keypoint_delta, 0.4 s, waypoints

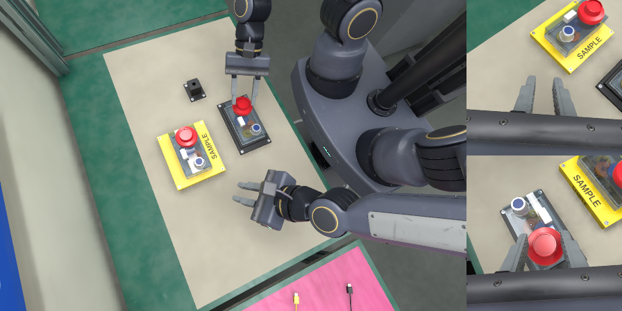R 73 598 352, -1 77 -64, -100 0 2, 43. L 60 564 88, -62 74 25, 37 0 93, 23. Camera 687, 7 95 30, 100 -7 0

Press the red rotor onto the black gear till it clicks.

R483444538500501501500501500 L500500500
